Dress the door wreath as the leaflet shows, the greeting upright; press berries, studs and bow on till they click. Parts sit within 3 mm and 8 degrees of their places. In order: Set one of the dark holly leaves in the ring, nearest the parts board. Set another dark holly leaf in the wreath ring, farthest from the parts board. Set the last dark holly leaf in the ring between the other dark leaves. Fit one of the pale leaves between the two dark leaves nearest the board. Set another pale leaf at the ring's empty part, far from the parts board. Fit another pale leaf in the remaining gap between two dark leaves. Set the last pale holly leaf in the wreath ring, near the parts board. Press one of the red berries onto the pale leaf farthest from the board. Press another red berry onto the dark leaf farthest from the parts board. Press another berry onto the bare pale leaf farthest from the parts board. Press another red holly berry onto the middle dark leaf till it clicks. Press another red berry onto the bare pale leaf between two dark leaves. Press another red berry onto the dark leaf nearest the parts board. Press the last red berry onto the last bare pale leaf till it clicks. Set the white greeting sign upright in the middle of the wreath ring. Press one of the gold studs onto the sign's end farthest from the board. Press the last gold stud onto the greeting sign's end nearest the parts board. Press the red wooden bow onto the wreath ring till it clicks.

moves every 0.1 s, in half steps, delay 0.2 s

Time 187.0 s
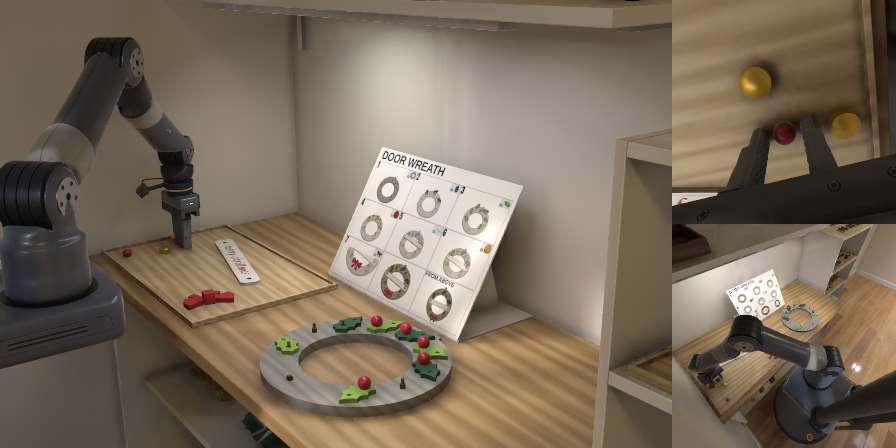C517 R403662727500600500443500582033e389546667

hold
hold
hold
hold
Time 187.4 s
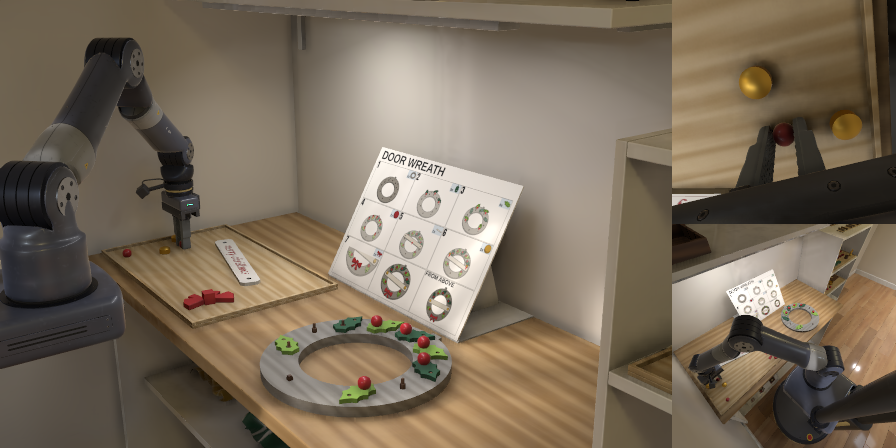C517 R403662727500600500443500582020e389547667

R499498499500500500495
hold
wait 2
R500478497
R503456494
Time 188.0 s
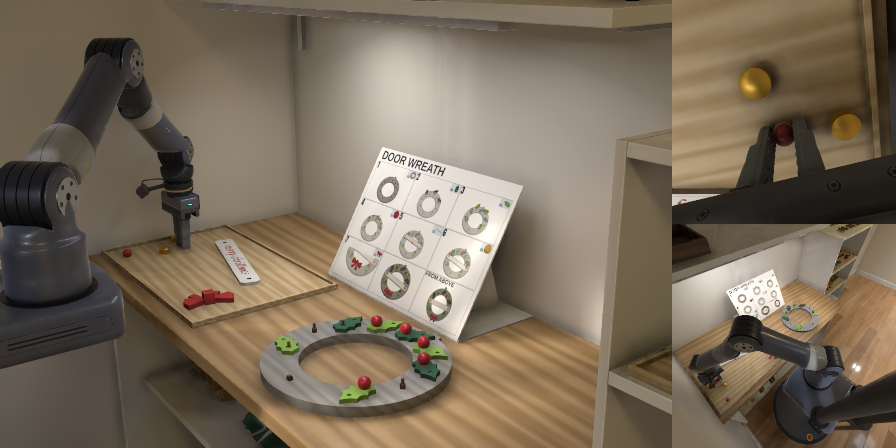C517 R403662727500600500443500582020e388547667

R511434483
R524426468
R547436437
R566456410
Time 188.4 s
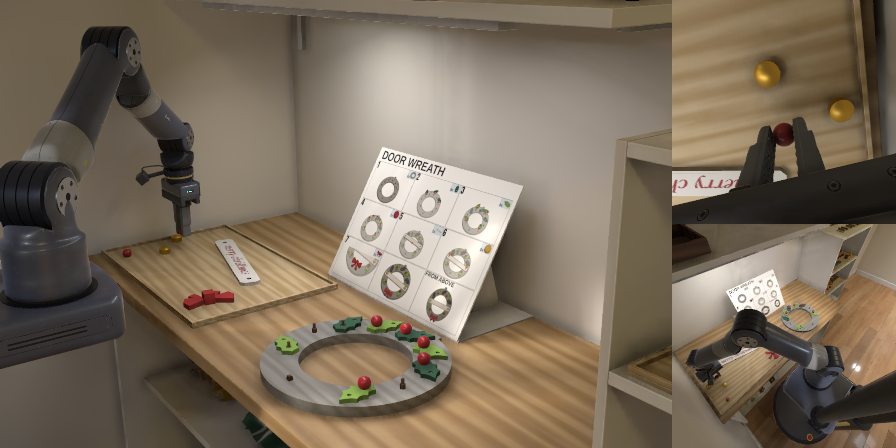C517 R405649723500600500443500582020e389538661

R576476394
R580490390
R580498390
R578498392
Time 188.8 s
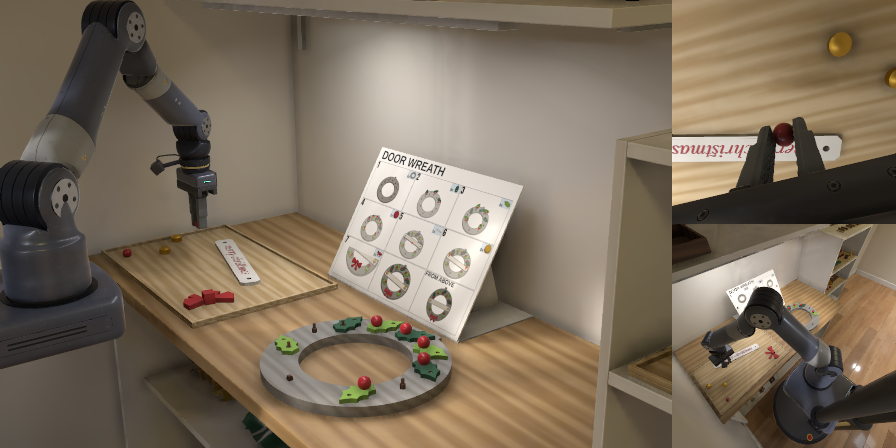C517 R419644705500600500443500582020e394528651

R580498387
R581498389
R580498390
R580498390
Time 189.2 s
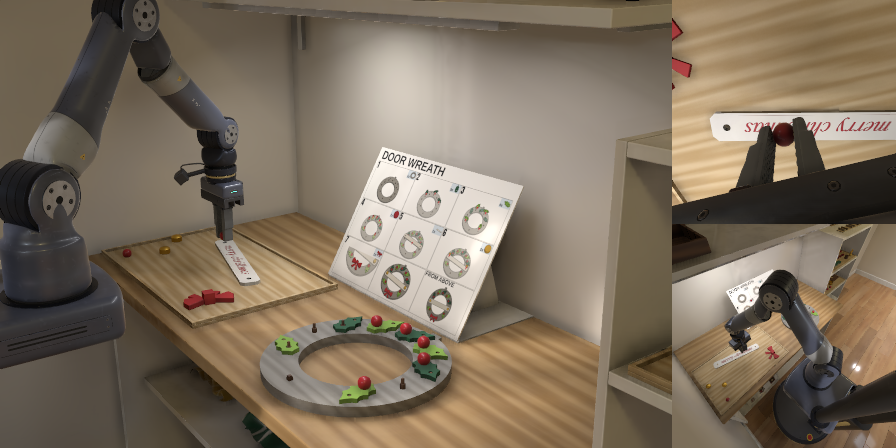C517 R438644679500600500443500582020e406521636

R580498390
R580500390
R580500390
R581500389
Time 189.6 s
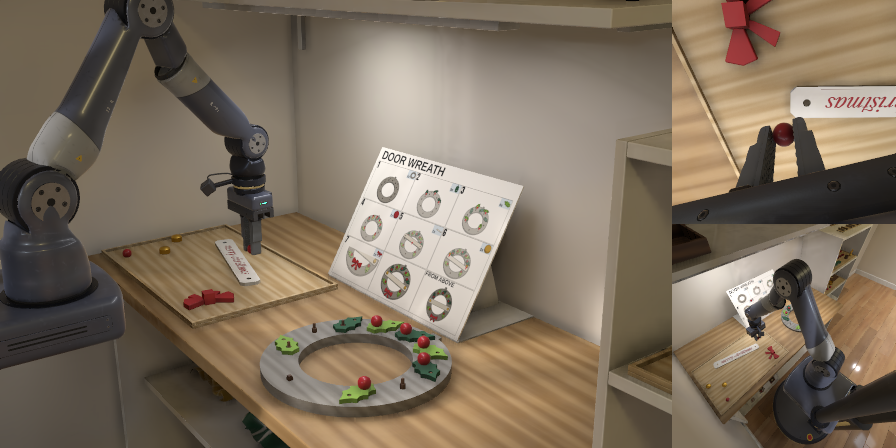C517 R455644655500600500443500582020e414519624

R580500390
R580500390
R581500392
R580500393
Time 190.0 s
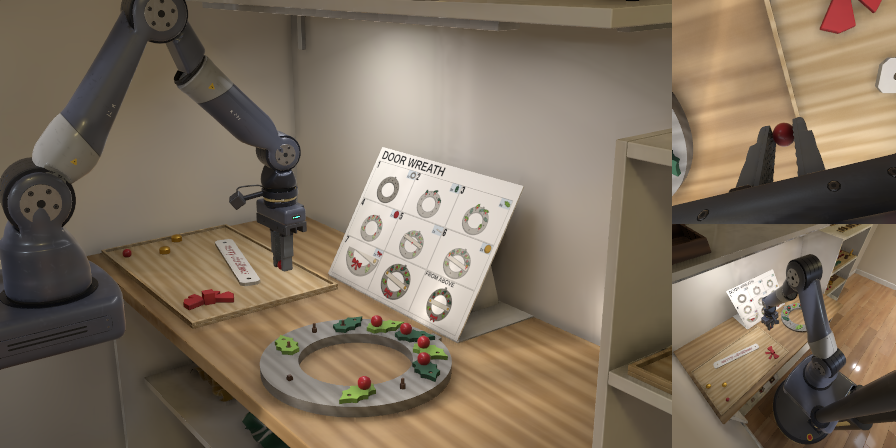C517 R473644631500600500443500582020e423521611

R573502400
R564504411
R556510425
R546512438500500500490
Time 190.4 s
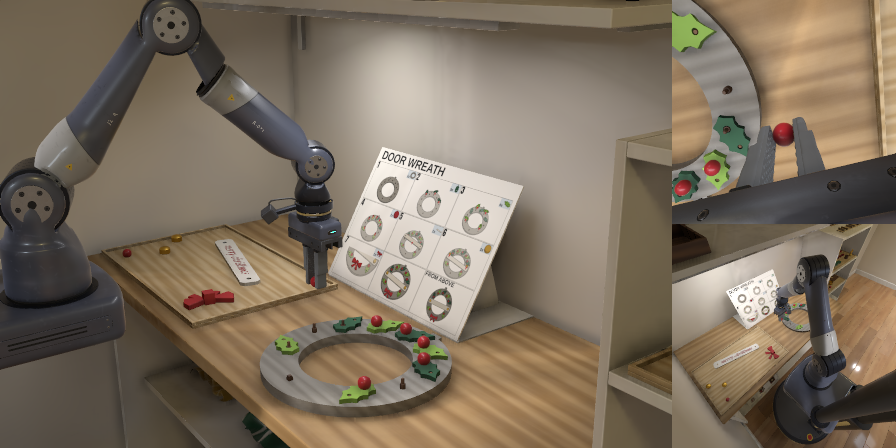C517 R487644612500600500443500582020e430524602

R534514455
R521516468
R513516482
R506514492
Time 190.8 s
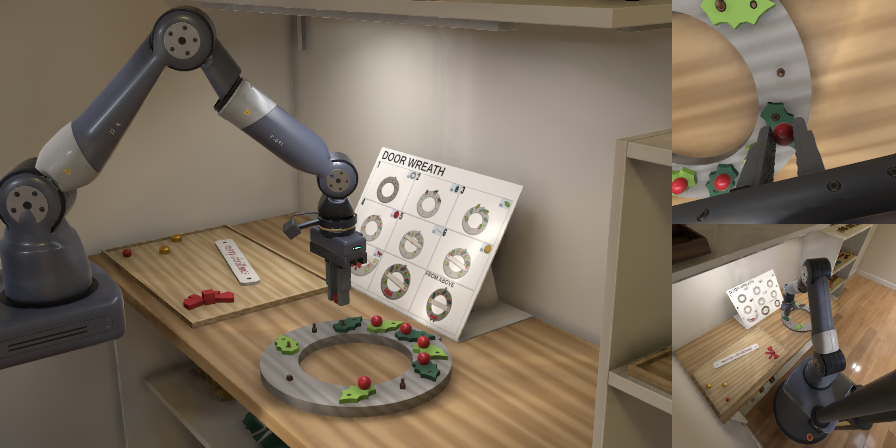C517 R496647600499600500442499582020e437529595

R500512497
R499508499
hold
hold
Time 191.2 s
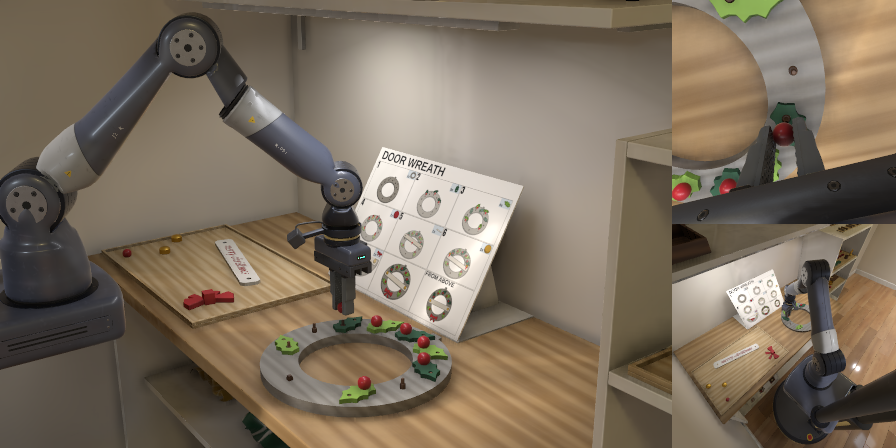C517 R497650598500600500442500582020e439532594

hold
hold
hold
R497498503
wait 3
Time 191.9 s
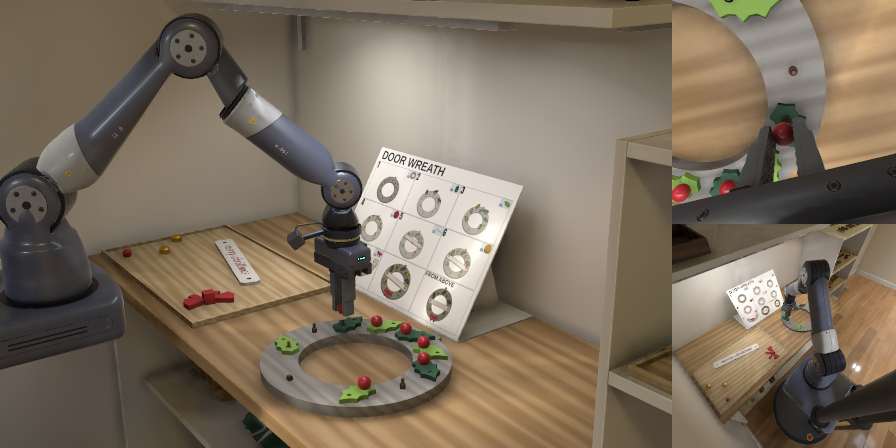C517 R497650598500600500443500582020e439532594

R497502500
R497506500
R499508501
R500508500
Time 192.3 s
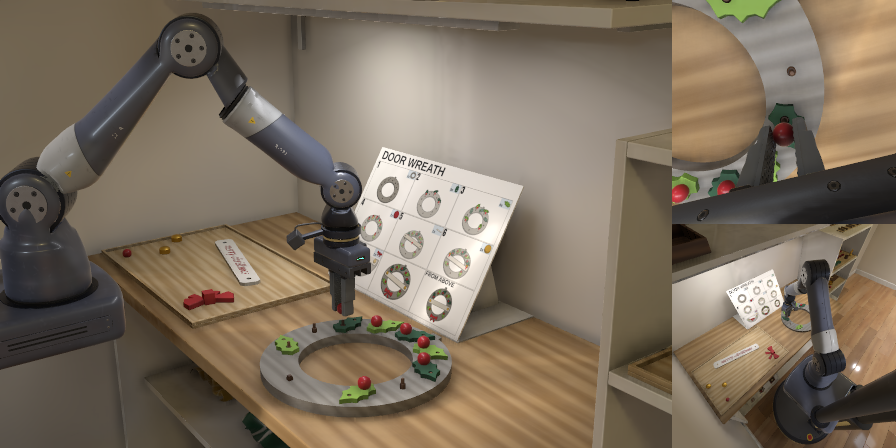C517 R497651598500600500443500582020e439532594

R499508499
R499508499
R497508500
R497508500
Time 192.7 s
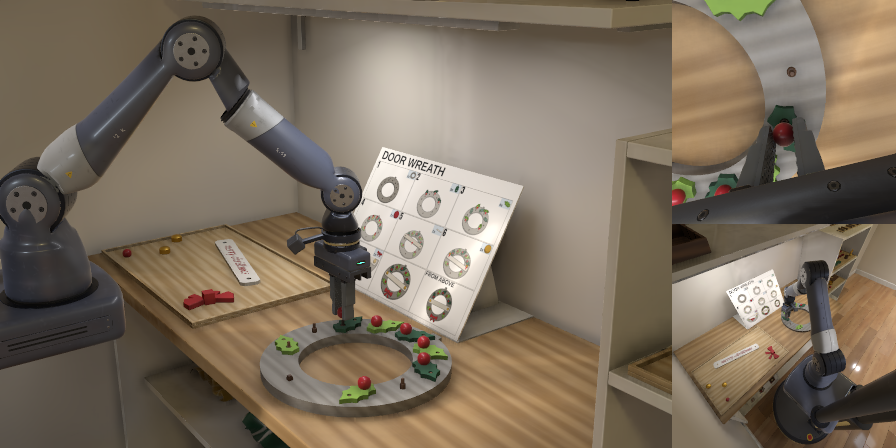C517 R497653598500600500442500582020e440533595

R497508500
R499508499
hold
hold
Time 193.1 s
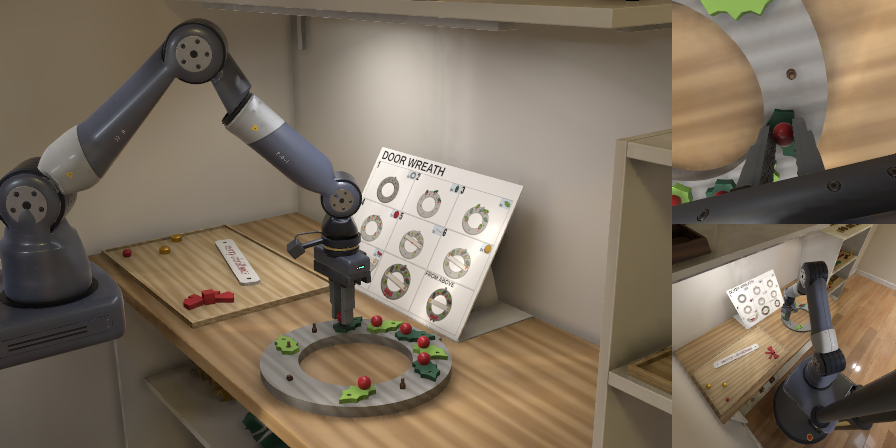C517 R497655598500600500443500582020e441534595

R500500500
hold
hold
R497504500
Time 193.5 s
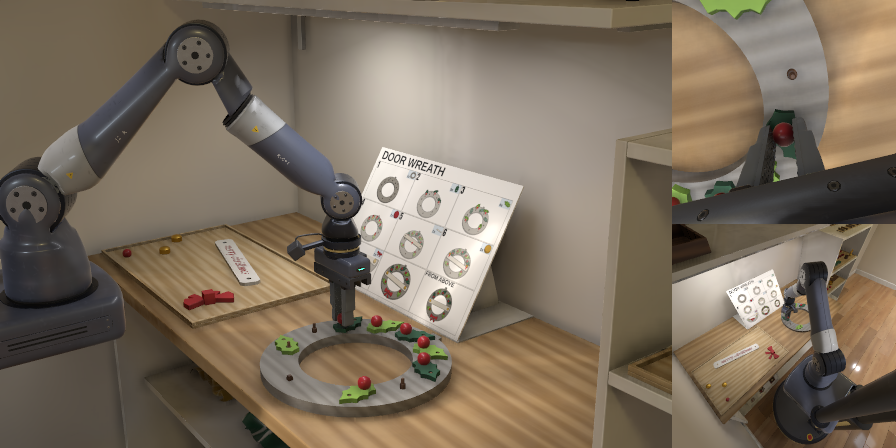C517 R497655598500600500443500582020e442535595

R497510500
R497512500
R499514499
hold
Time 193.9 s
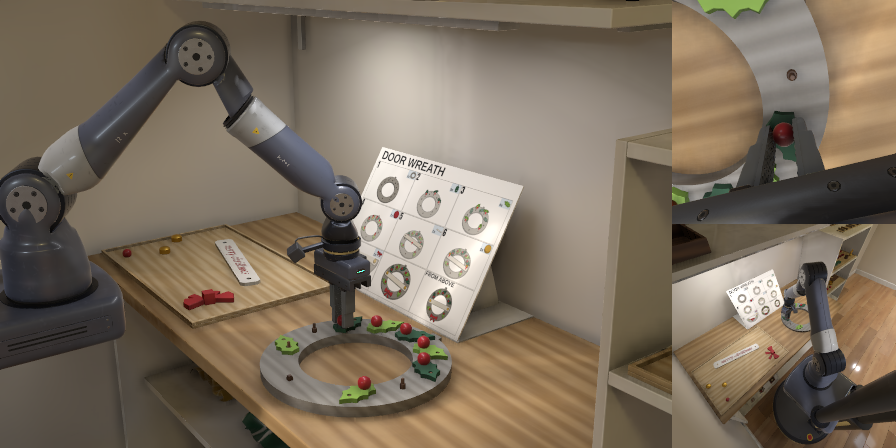C517 R497656598500600500443500582020e442536595

R499512499500500500500
R499504499
R499498499
R499496499
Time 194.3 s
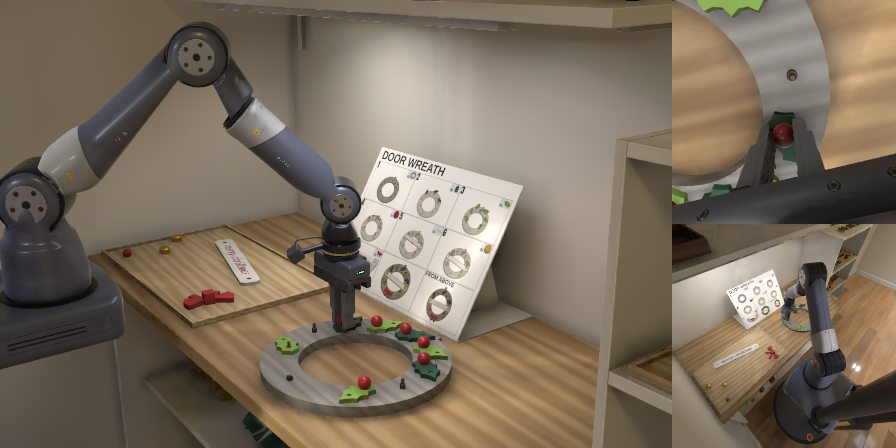C517 R497657598500600500442500582020e442536595

hold
hold
R499496499500500500510
hold
hold
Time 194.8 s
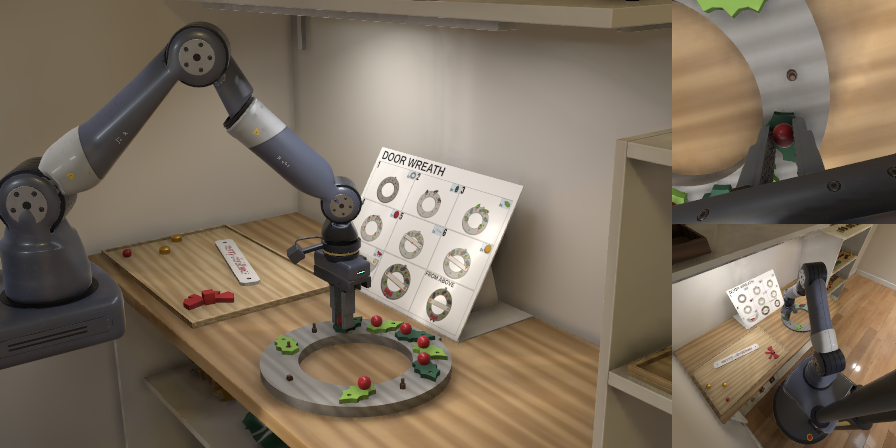C517 R497657598500600500442500582020e442536595

hold
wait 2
R497480500
R494460503
R480448517
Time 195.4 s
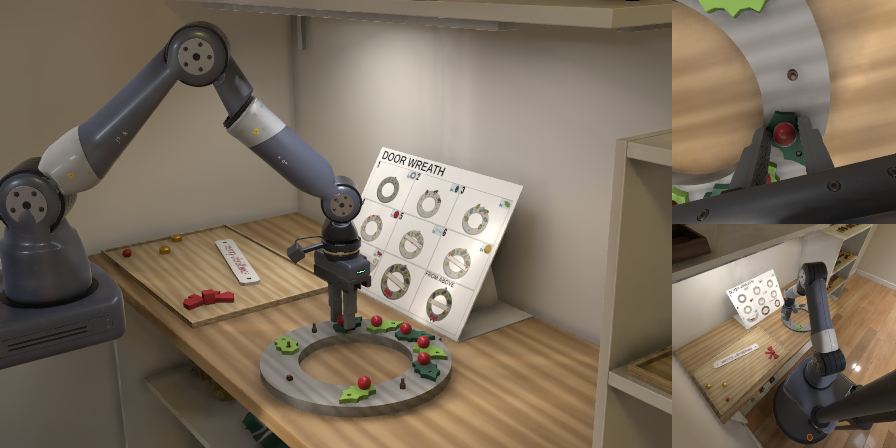C517 R497656598500600500442500582030e441535595

R462448535
R435458559
R413476577500500500503
R405490586
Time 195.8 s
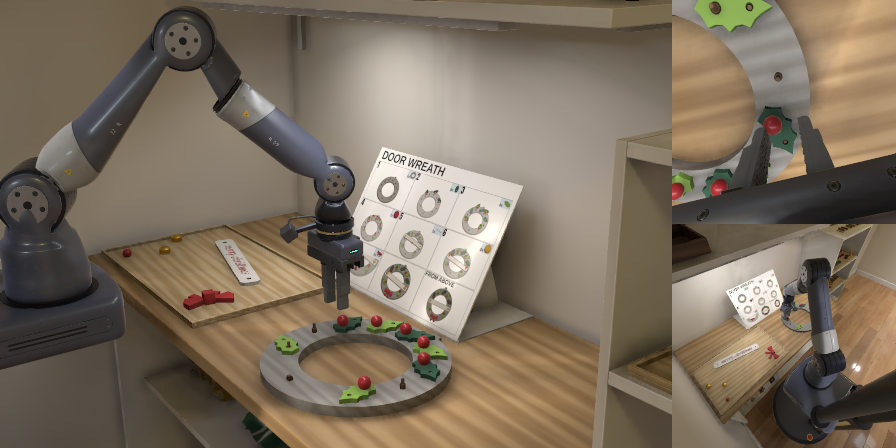C517 R492646604500600500442500582030e432525598

R403496587
R403500587
R405500586
R403498587
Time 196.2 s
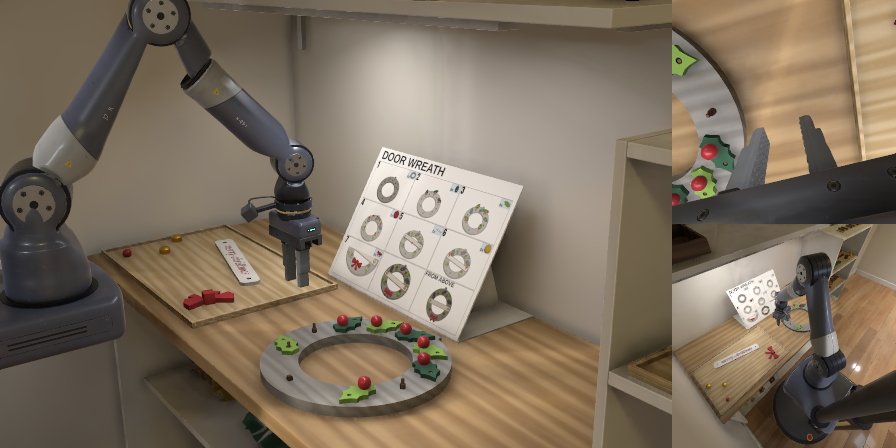C517 R473644620500600500442500582033e424520606

R403498587
R403500587
R406500587
R405500586
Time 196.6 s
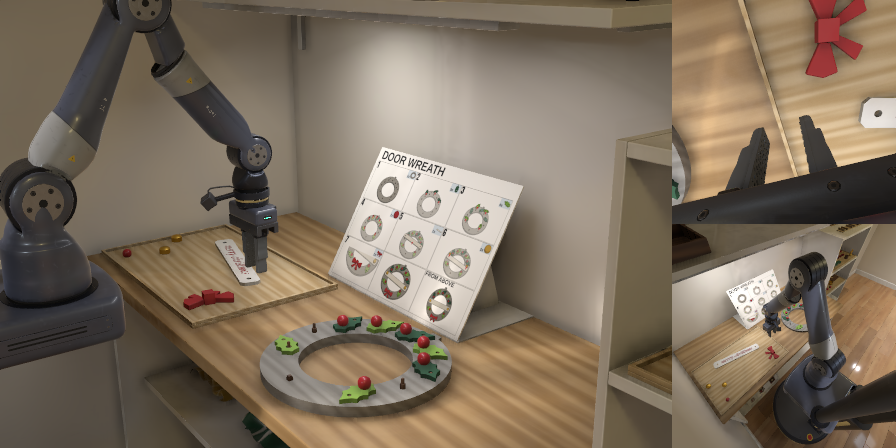C517 R452644639500600500442500582033e413515616

R403500587
R403500587
R406498587
R405498589
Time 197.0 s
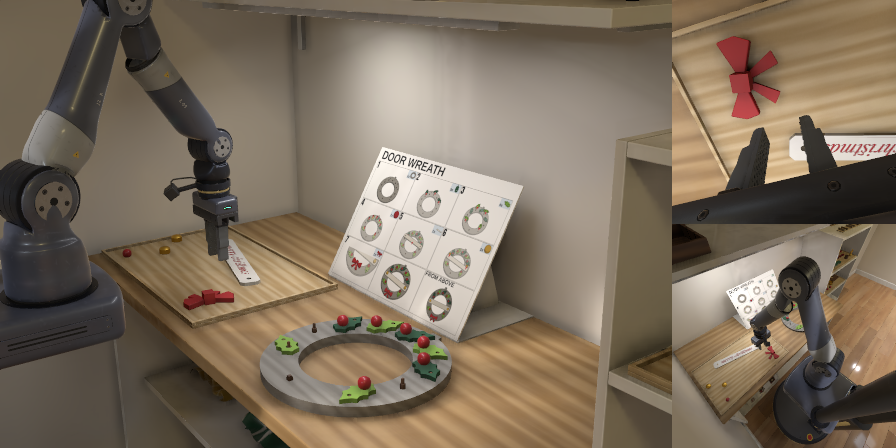C517 R429644660500600500442501582033e400514628

R405500589
R403502590
R405500589
R403500587
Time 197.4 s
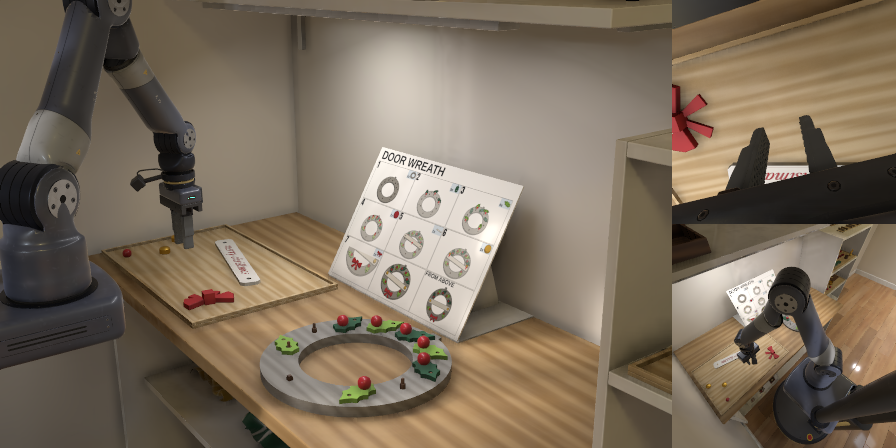C517 R411644677500600500442501582033e391515635

R406502587
R412506581
R423510570500500500500
R435514559
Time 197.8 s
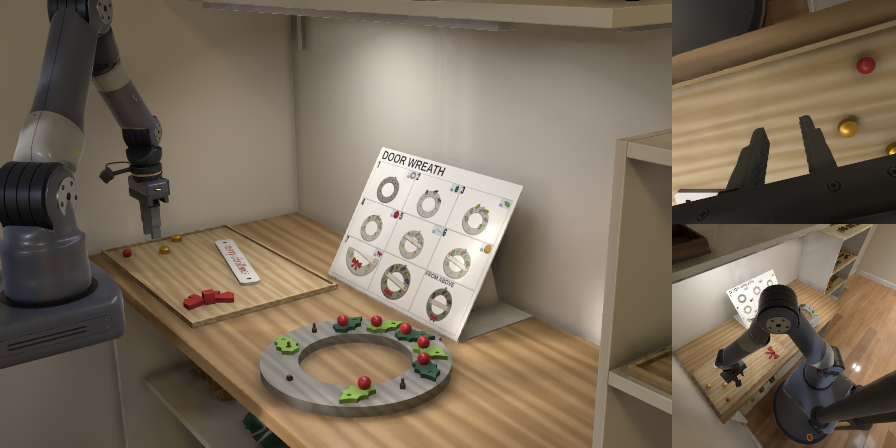C517 R390644696500600500442500582033e380520645

R447518549
R463522534
R476522521
R487520510
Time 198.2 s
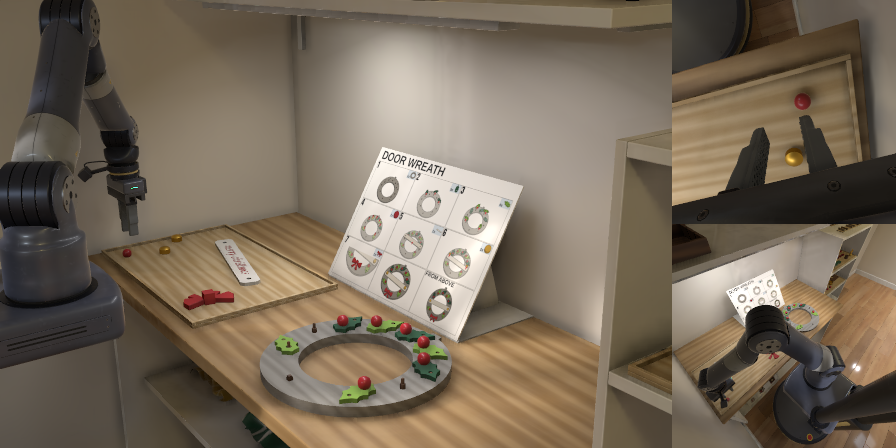C517 R375647710501600499442501582033e373527654

R496516504
R500510500
R499506499
hold
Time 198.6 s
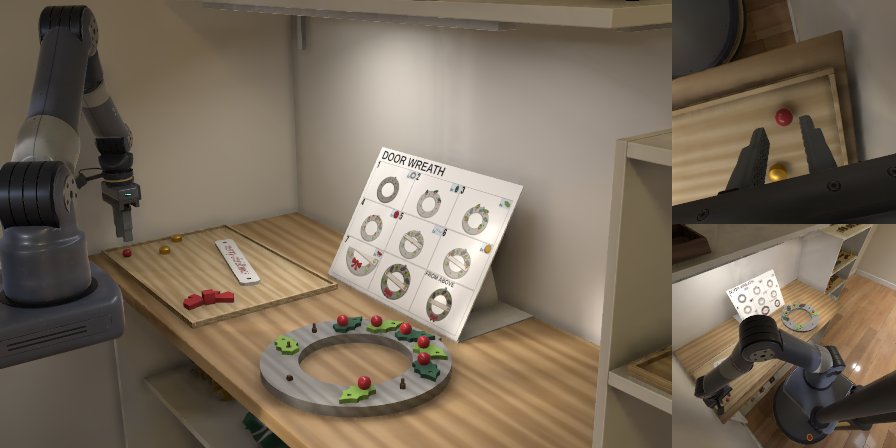C517 R372652713500600500442501582033e371531658

hold
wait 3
R504500496
hold
hold
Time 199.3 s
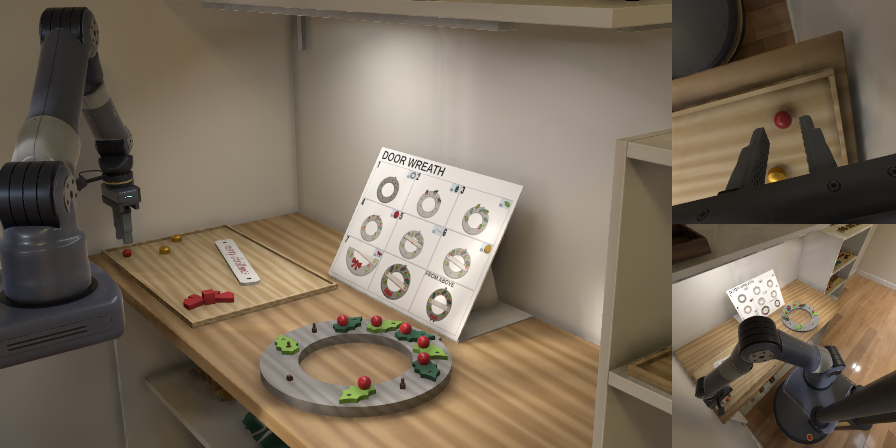C517 R371653713500600500442500582033e371531658

hold
R500514497
R500528497
R501534499
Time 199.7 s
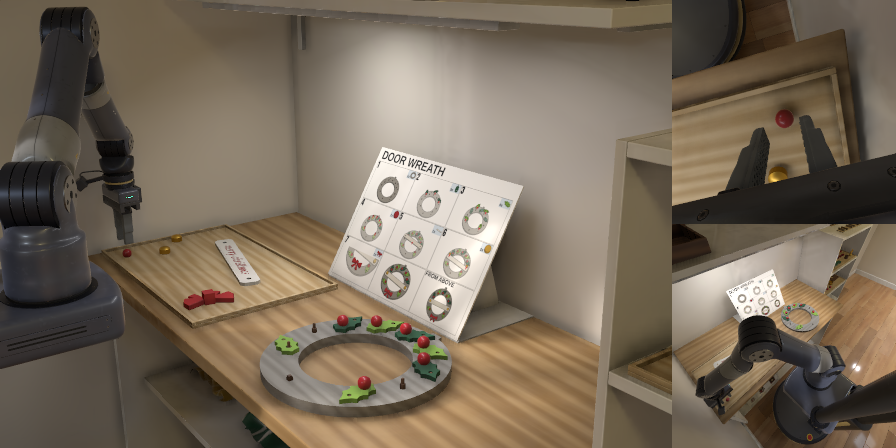C517 R372653713500600500442500582033e371532659

R501530499
R500522497
R500512497
R500506497
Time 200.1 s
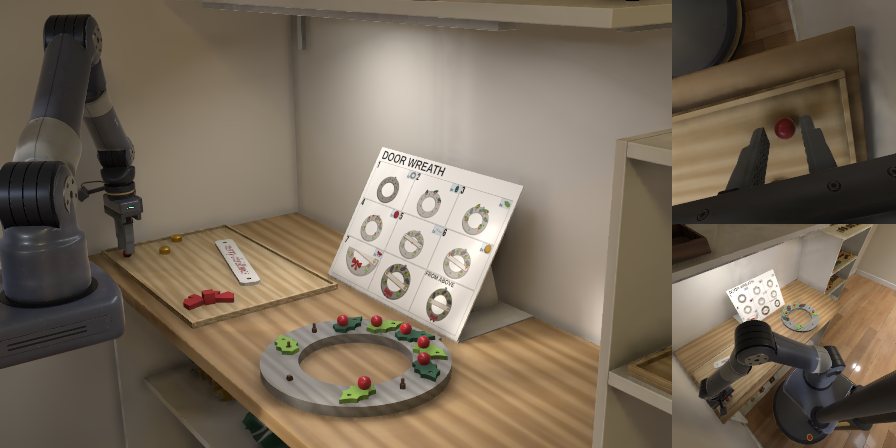C517 R372660713500600500442501582033e371536662

hold
hold
R500498500501500501485
hold
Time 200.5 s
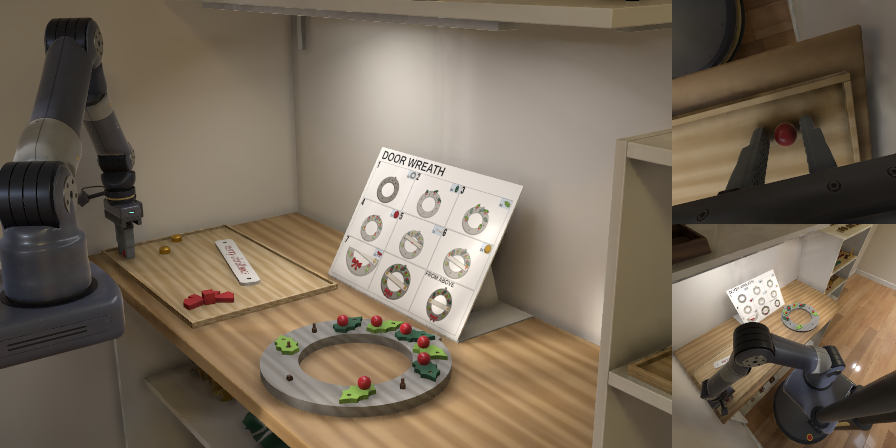C517 R372662713500600500442501582033e371536662

hold
hold
R500498497500500500496
hold
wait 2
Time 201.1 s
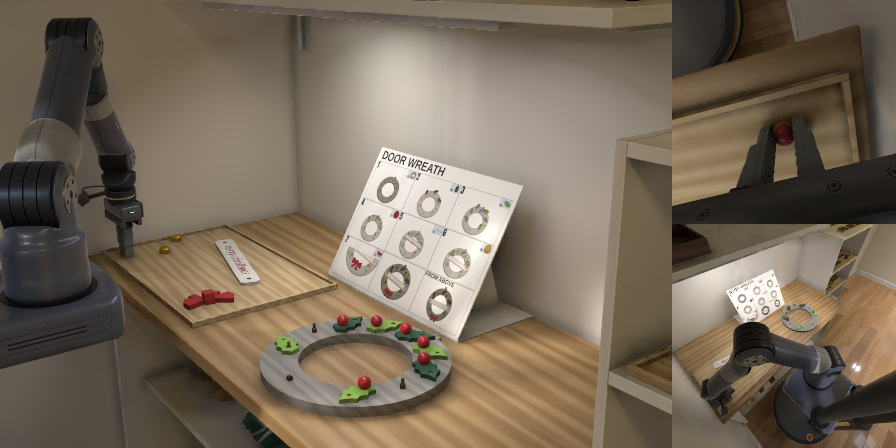C517 R372662713500600500442500582019e371536662

R501480499
R503458497
R510438485
R523430466
R546438438
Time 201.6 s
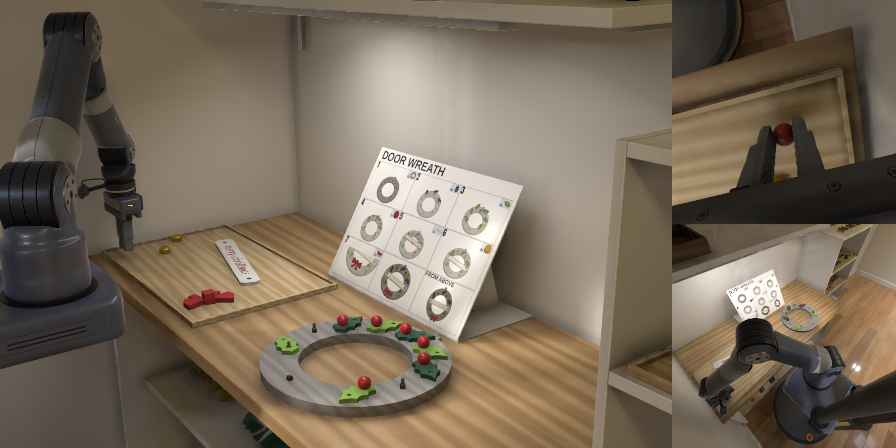C517 R373654711500600500442500582019e372531658

R566456413
R576474400
R578490397
R581498394
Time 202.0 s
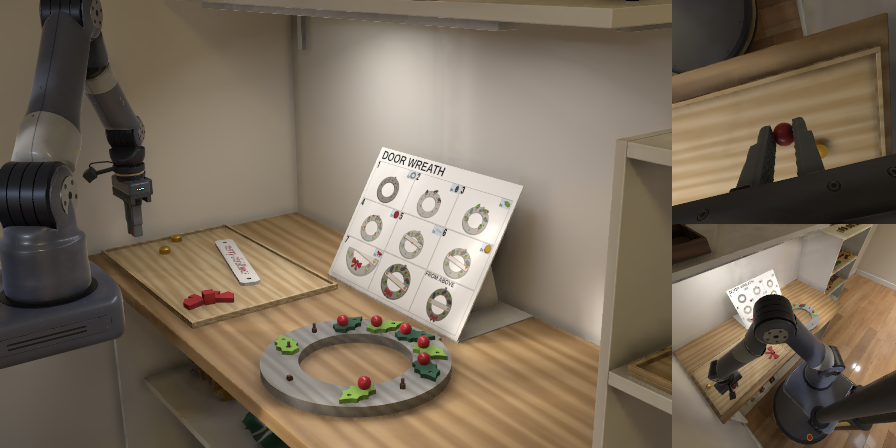C517 R386644695499600501442499582019e378519644

R580498393
R578498394
R580500396
R580500396
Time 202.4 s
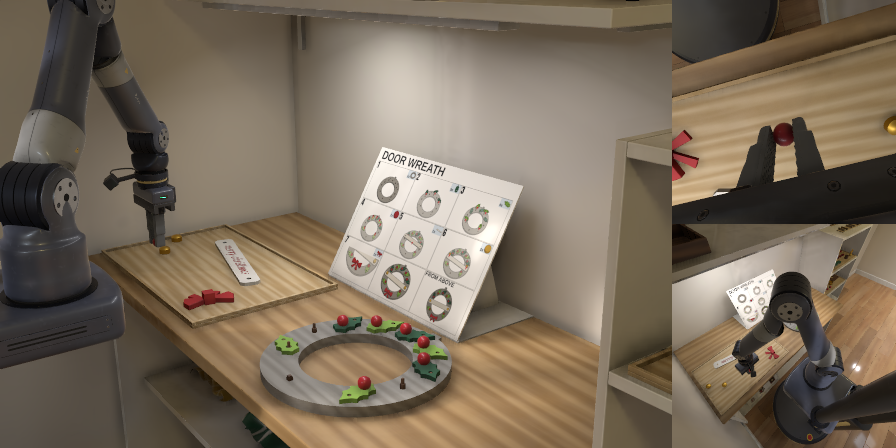C517 R401644675499600500442499582019e385514635

R580498393
R580498393
R581500394
R581500394
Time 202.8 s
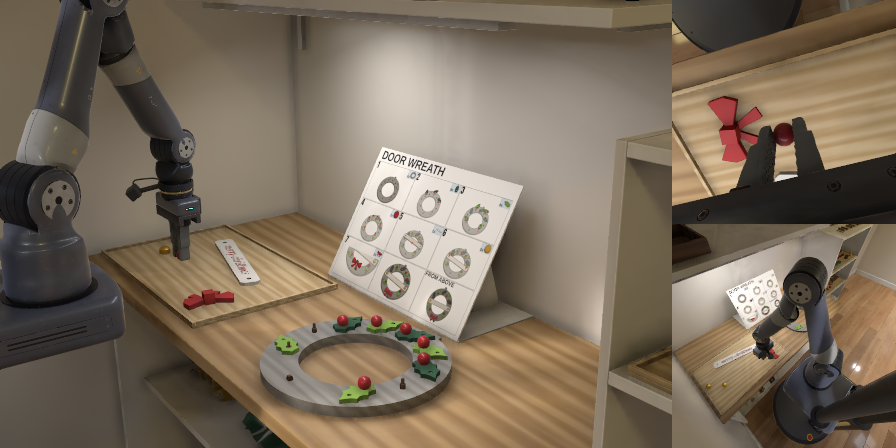C517 R417644652499600501442499582019e394511624

R581500394
R581500394
R580500396
R581500394
